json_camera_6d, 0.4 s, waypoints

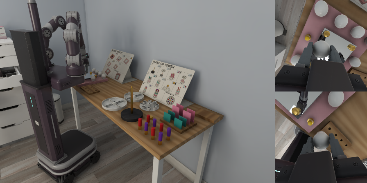R -480 -176 1556, 0 92 38, 100 -3 8, 43. L -527 -275 1784, 12 84 52, 81 22 -54, 44. Base. Camera 600, 1 -92 -40
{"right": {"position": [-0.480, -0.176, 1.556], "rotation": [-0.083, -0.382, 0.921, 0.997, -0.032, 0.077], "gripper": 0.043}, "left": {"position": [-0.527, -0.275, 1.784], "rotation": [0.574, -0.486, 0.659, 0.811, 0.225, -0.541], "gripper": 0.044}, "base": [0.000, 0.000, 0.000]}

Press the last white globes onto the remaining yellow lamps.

{"right": {"position": [-0.522, -0.172, 1.588], "rotation": [-0.217, -0.381, 0.899, 0.976, -0.078, 0.203], "gripper": 0.034}, "left": {"position": [-0.566, -0.272, 1.820], "rotation": [0.489, -0.504, 0.712, 0.868, 0.199, -0.455], "gripper": 0.034}, "base": [0.000, 0.000, 0.000]}
